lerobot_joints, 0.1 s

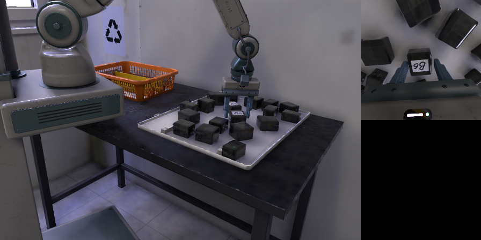R joints 28 47 0 102 8 30 -90, 520 -235 36, 4 5 -100, -81 59 0, 59. Torso joints 522. Base. Camera -159 -852 379, 54 75 -38, 82 -58 3
{"j1.pos": 28.3, "j2.pos": 47.2, "j3.pos": -0.5, "j4.pos": 102.5, "j5.pos": 8.0, "j6.pos": 30.0, "j7.pos": -89.8, "grip.pos": 54, "t1.pos": 521.7, "forward.pos": 0.0, "left.pos": 0.0, "turn_left.pos": 0.0}

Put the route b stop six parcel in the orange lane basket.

{"j1.pos": 24.7, "j2.pos": 47.3, "j3.pos": -3.5, "j4.pos": 102.1, "j5.pos": 5.9, "j6.pos": 30.6, "j7.pos": -86.2, "grip.pos": 54, "t1.pos": 521.6, "forward.pos": 0.0, "left.pos": 0.0, "turn_left.pos": 0.0}
